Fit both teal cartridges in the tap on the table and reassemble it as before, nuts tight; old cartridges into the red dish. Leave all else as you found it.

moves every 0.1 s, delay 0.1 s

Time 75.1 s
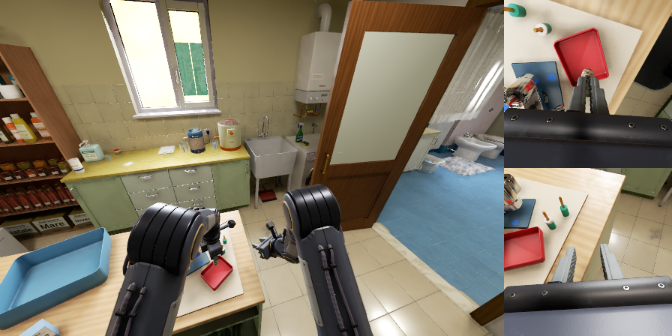C531 R506671376449564557574500567034e527560314 L461669355500600500547500412006e464557297

R551500515e531506512 L503513499
R549500514e527507511
R539500511
R529500508
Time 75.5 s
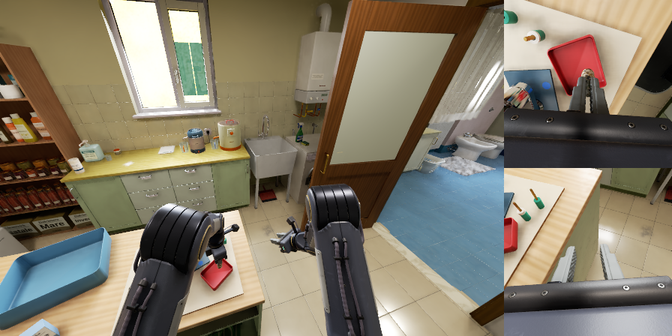C531 R527671383449564557574500567034e540562319 L463674355500600500547500412006e467560299

R514500503 L499499499
hold
R499499499
hold
hold
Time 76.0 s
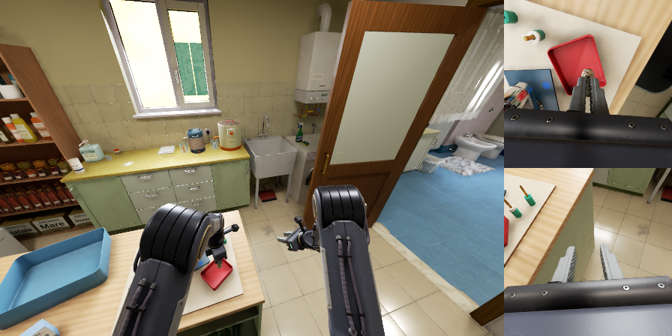C531 R533671384449564557574500567034e544564320 L463674355500600500547500412006e467560299

hold
R499499499 L499499499
R498499499 L498500499
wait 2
L500499499
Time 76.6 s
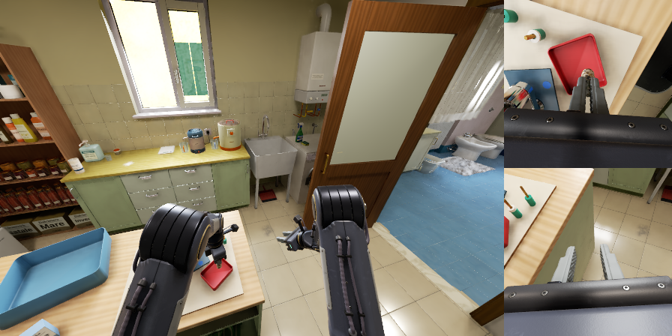C531 R532671384449564557574500567034e544564320 L463674355500600500547500412006e466560299

hold
L500501500
L501507502
L502515502
L501524501
L499528500500500500500
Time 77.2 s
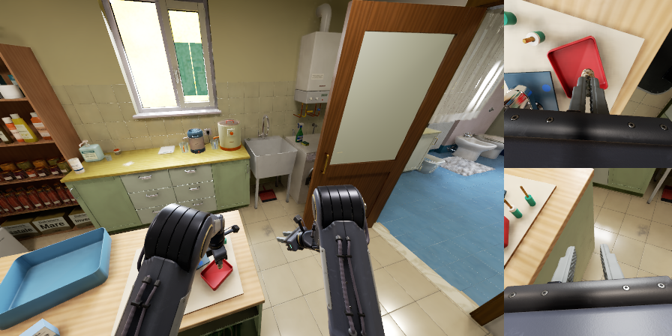C531 R532671384449564557574500567034e544564320 L463678356500600500547500412006e467562301

L499528499
R499499499 L499523499
L500516499
L500509499
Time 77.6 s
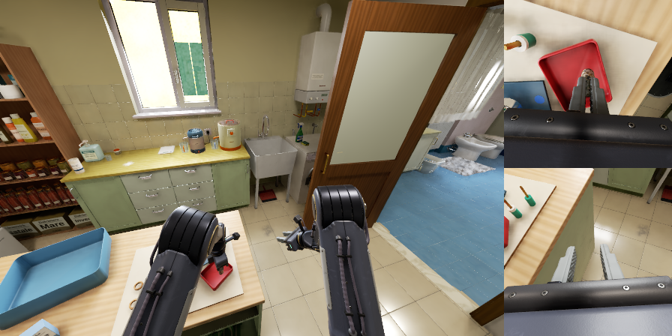C531 R532671384449564557574500567034e544564320 L463689356500600500547500412006e468569307

L500506499
L500505499
hold
hold
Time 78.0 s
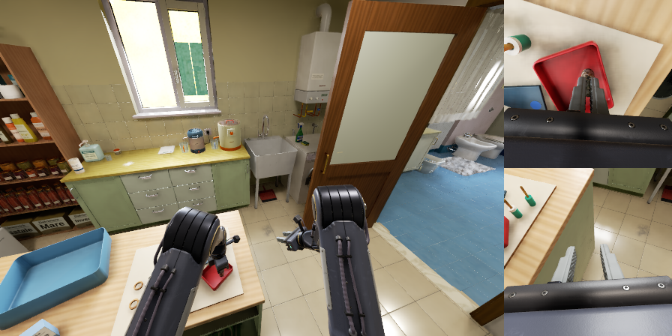C531 R532671384449564557574500567034e544564320 L463693356500600500547500412006e468571309

L500499499
hold
hold
hold
L499499499500500500517
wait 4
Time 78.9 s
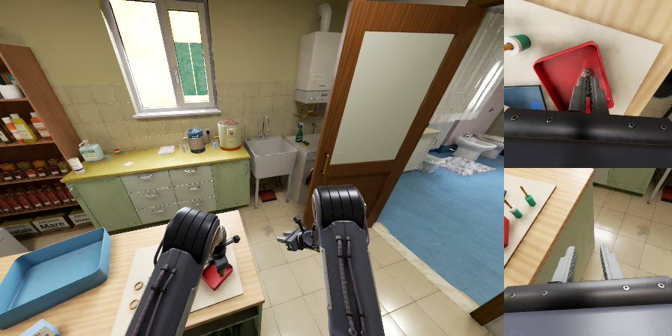C531 R532671384449564557574500567034e544564320 L463693356500600500547500412006e468571309

hold
L500497499
L500487499
L499475500
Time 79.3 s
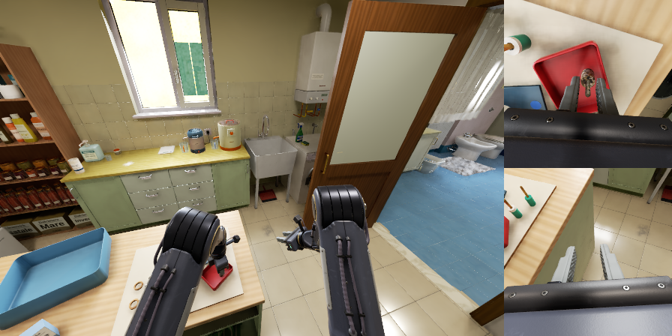C531 R532671384449564557574500567034e544564320 L463692356500600500547500412023e468571308

L499463500
L499459504
L498464516500497500500
L497476530500494500500
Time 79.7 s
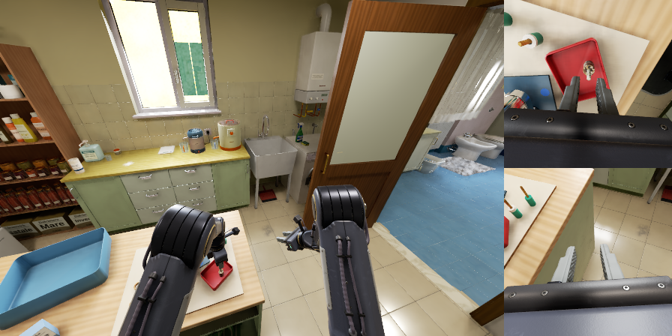C531 R532671384449564557574500567034e544564320 L463679357500600500547500412023e467563302

L496493540500492500500
L496505544500492500500
L496511543500492500500
L496513537500493500500
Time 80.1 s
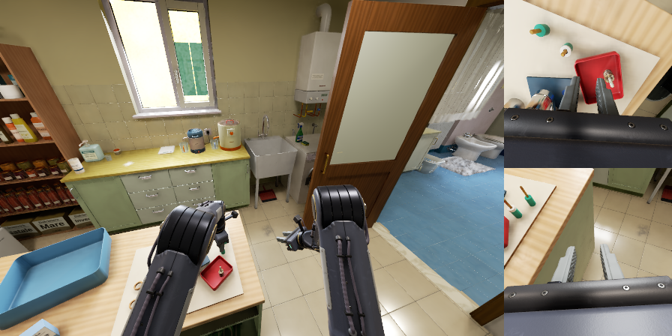C531 R532671384449564557574500567034e544564320 L462674373500600500556500417023e467570308

L498516520
L499517507501499500500
L500510500
hold
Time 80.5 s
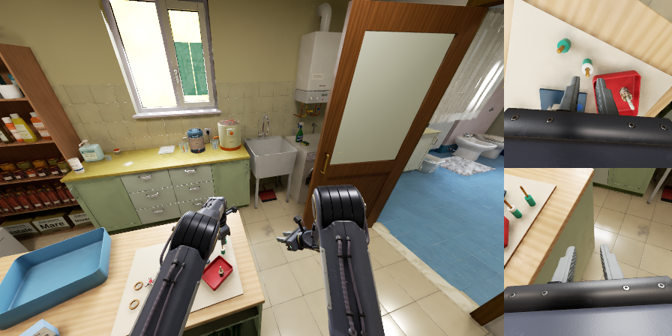C531 R532671384449564557574500567034e544563320 L461681383500600499561500421023e466582316

hold
L499501499
L499504499
L499510499
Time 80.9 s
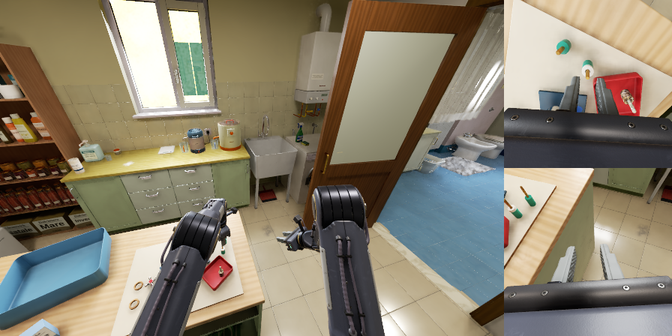C531 R532671384449564557574500567034e544563320 L461682383500600500561500421023e466582316

L500515499
L500518499
L499516499
L499513499
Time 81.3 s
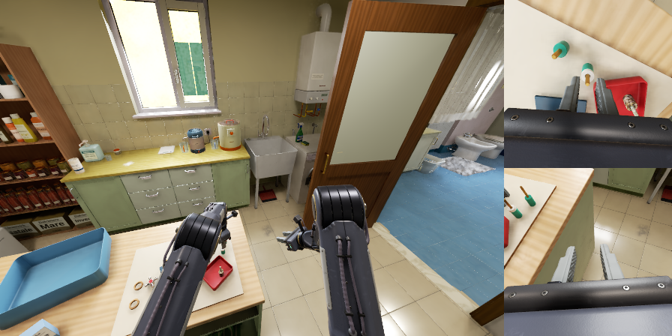C531 R532671384449564557574500567034e544563320 L461688383500600500561500421023e466586318

L500509499
L500504499
hold
hold
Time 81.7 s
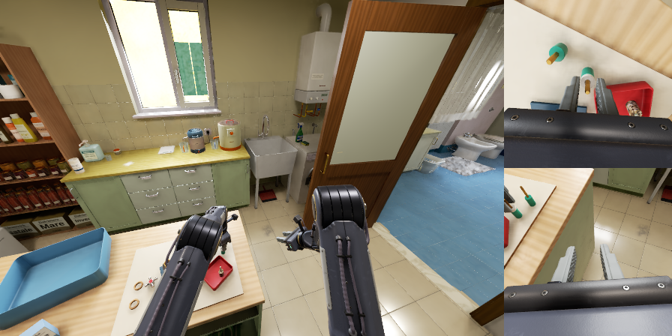C531 R532671384449564557574500567034e544563320 L461692383500600500561500421023e466588319

L499499499500500500477
hold
hold
hold
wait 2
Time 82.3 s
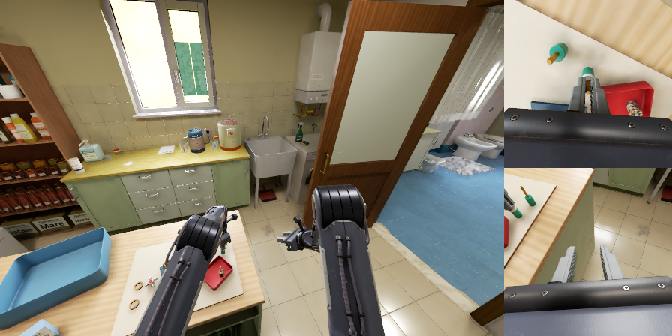C531 R532671384449564557574500567034e544563320 L461692383500600500561500421006e466588319

hold
hold
L500492499
L500480499
L500465499
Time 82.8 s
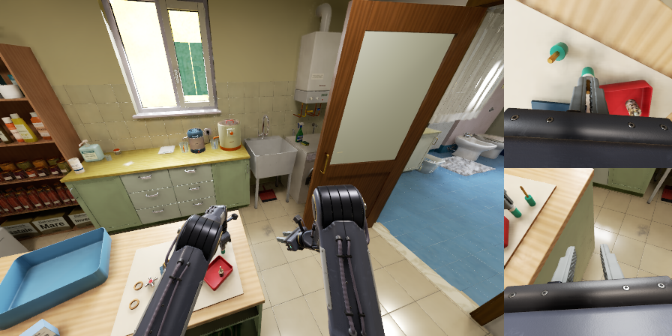C531 R532671384449564557574500567034e544563320 L461690383500600500561500421005e466588318

L500453499
L499447499
L499447499
L492449496
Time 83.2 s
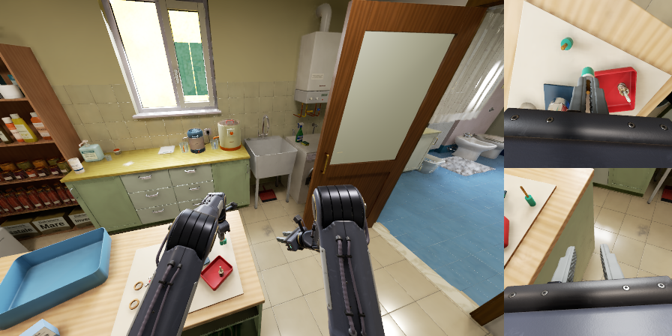C531 R532671384449564557574500567034e544563320 L461670383500600500561500421005e466578314

L480458490500502500500
L467474485500503500500
L456490482500504500500
L451501480500504500500
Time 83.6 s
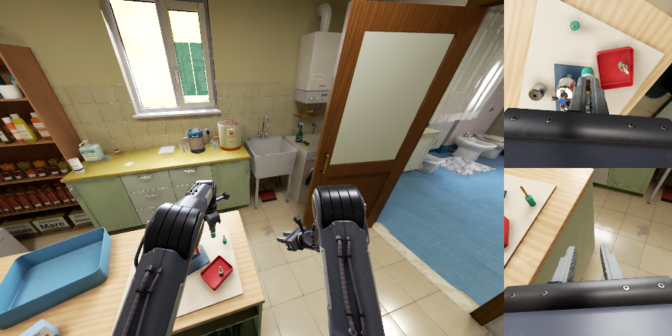C531 R532671384449564557574500567034e544564320 L451656379500600500559501419005e461567307

L451503479500504500500
L450503478500504500500
L450504478500504500500
L451504479500504500500
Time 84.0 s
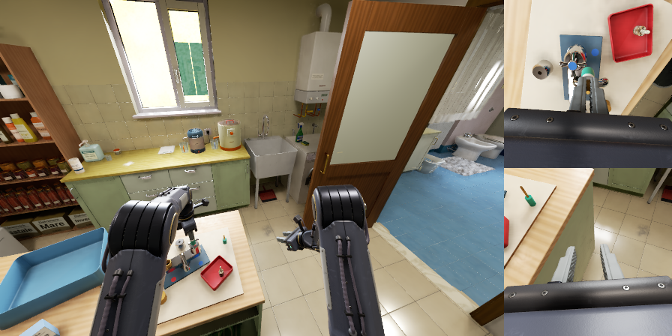C531 R532671384449564557574500567034e544564320 L430657370500600500554500416005e450561304

L450503479500504500500
L455508480500504500500
L459517482500504501500
L472524487
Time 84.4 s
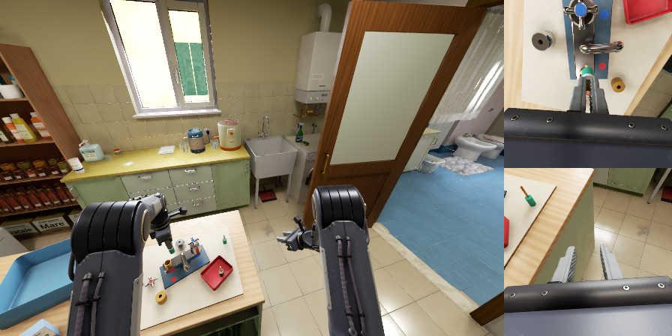C531 R532671384449564557574500567034e544564320 L409661362500600500548500413005e438559301

L487525494500501500500
L497519498
hold
L501501499
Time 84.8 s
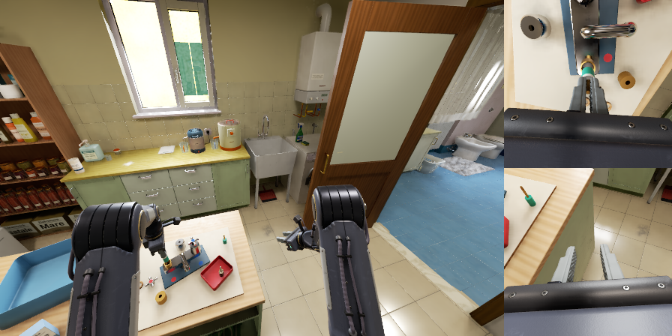C531 R532671384449564557574500567034e544564320 L404670360500600500547500412005e433563304

L501499499
hold
hold
L500502499
L499505500
